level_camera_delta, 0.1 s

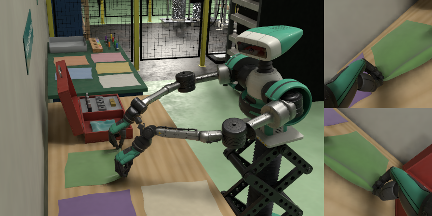R -188 914 1583, 0 100 1, -98 0 -22, 0, tips 15 36 126, 23 49 125, 6 49 125, -10 43 56, -22 42 51. L -137 913 1354, 0 100 0, 97 0 22, 0, tips 17 -41 125, 25 -51 126, 6 -46 124, -10 -43 56, -22 -42 51. Base. Camera 951, 1 41 91, 100 -2 0

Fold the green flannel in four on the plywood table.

R510483502499499500501t504536483i496484493m499486491r500500500l500500500 L512484505501500499500t503468484i494516493m498512492r500500500l501501501 B500500500
